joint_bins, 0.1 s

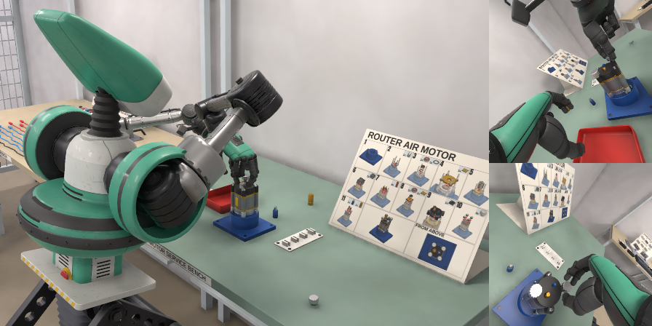R joints 131 2 -116 89 110 -104 155, 448 -13 155, 0 -1 -100, 14 -99 1, 21, tips 13 29 124, 25 66 126, 6 64 124, -10 43 56, -22 42 51. L joints 77 58 -67 93 116 -50 -47, 567 144 121, 15 -31 -94, -37 86 -34, 68, tips 15 -5 125, 24 -88 125, 6 -88 125, -10 -40 66, -22 -39 60. Torso joints 228. Base. Camera -512 -1039 722, 64 68 -34, 73 -68 1

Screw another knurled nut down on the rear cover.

129 129 128 129 128 128 128 78 129 128 129 127 128 128 129 128 129 128 127 131 127 128 131 128 128 128 128 128 128 128 181 128 128 128 128 128 128 128 128 128 128 128 128 128 128 128 128 128 128 128
